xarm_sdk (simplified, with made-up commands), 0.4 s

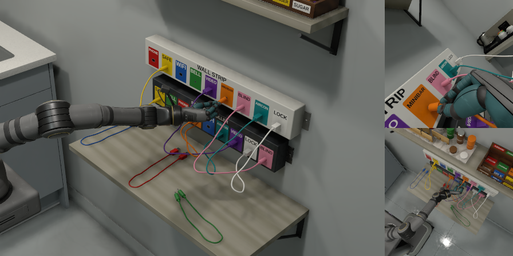R 685 -308 271, 100 0 4, 0 -100 -2, 0, tips 12 30 105, 15 43 106, 6 37 56. Base. Camera -403 -1266 1139, 60 58 -55, 71 -70 3
arm.set_servo_cartesian([685.2, -308.1, 270.6, -31.7, -87.5, -148.4])
arm.set_gripper_position(0)
arm.move_thumb(12.0, 29.8, 105.2)
arm.move_index(15.0, 43.2, 105.6)
arm.move_middle(5.5, 36.6, 55.8)
base.move(0.0, 0.0, 0.0)

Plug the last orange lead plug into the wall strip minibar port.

arm.set_servo_cartesian([697.6, -307.2, 277.5, -30.9, -87.9, -148.9])
arm.move_thumb(13.3, 44.7, 100.1)
arm.move_index(15.9, 29.6, 99.4)
arm.move_middle(5.5, 37.9, 52.6)
